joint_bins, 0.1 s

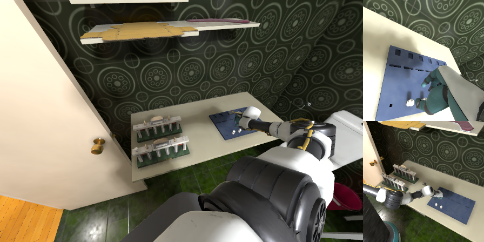R joints -34 74 73 43 -25 66, 284 -739 111, 1 1 -100, 63 -78 0, 18, tips 15 24 124, 15 70 125, 6 43 74, -10 40 66, -21 39 59. Torso joints 461. Base. Head -38 46. Camera 53 -57 764, 55 -43 -72, -62 -79 0

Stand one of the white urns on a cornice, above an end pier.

148 118 108 146 127 89 47 128 128 128 128 128 128 128 128 128 128 128 128 128 128 128 128 128 128 128 128 128
